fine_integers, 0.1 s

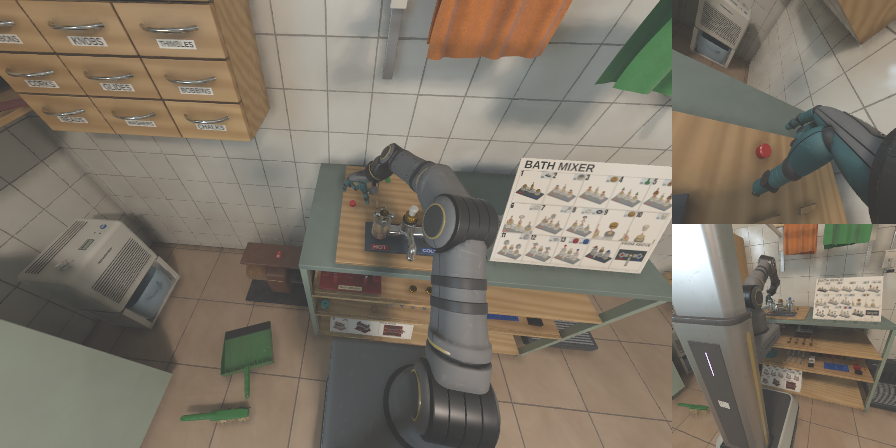R 621 155 825, 0 0 -100, 57 82 0, 57, tips 12 -8 104, 13 87 104, 5 37 66. Base. Camera 16 166 1405, 63 6 -77, 9 -100 0
62110,15497,82507,9297,29990,-56,5691,1244,-750,10403,1305,8697,10428,512,3705,6584,0,0,0

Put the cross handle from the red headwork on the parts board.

62101,15497,82510,9296,29990,-57,6000,1248,-1045,10368,1275,8824,10365,512,3705,6284,7,8,3
